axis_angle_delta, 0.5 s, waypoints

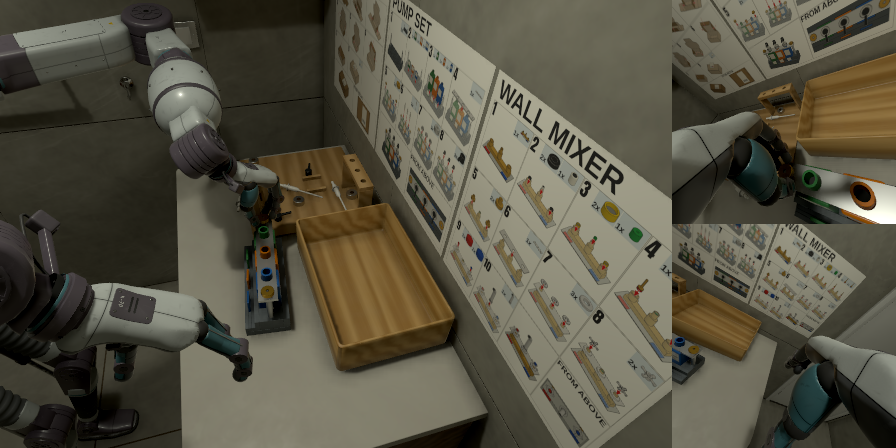R 613 -354 1210, 0 0 -100, 100 0 0, 119, tips 21 -14 152, 30 130 154, 6 130 154. L 688 123 1025, -2 -3 -100, -72 -69 3, 23, tips 21 -38 154, 34 -81 154, 9 -80 155. Camera 765 -637 1711, 10 72 -69, 99 -11 2

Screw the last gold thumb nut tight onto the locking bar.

right position: 0.0 0.0 0.0; rotation: 0.82 -0.51 0.27 0.1; thumb: 0.0 0.0 0.0; index: 0.0 0.0 0.0; middle: 0.0 0.0 0.0
left position: 0.1 0.0 0.1; rotation: 0.03 -0.02 -1.00 32.5; gripper: 0.3; thumb: 0.1 -1.2 -0.3; index: -0.1 0.4 -0.1; middle: -0.1 0.6 -0.2
